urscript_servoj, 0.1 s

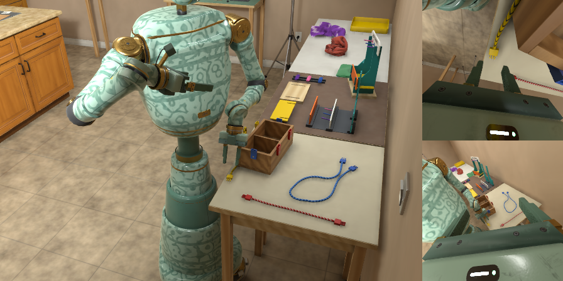R joints 63 54 -31 99 -78 100 -77, 412 -195 568, -7 93 -37, 100 8 0, 110. L joints -1 28 -53 121 38 -87 32, 240 58 76, 24 -32 -92, 79 62 -1, 42. Torso joints 527. Base. Camera 1370 -780 1068, -71 47 -53, 57 82 -3
servoj([1.1018, 0.9435, -0.5373, 1.7220, -1.3653, 1.7496, -1.3423]) # right
rq_move(0) # right
servoj([-0.0225, 0.4870, -0.9258, 2.1176, 0.6550, -1.5223, 0.5659]) # left
rq_move(159) # left
set_torso([0.527])
set_base([0.000, 0.000, 0.0000])

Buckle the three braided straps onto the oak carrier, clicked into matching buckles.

servoj([-0.0437, 0.4622, -0.9358, 2.0660, 0.5709, -1.4755, 0.5818]) # left
set_base([0.000, 0.000, -0.0001])
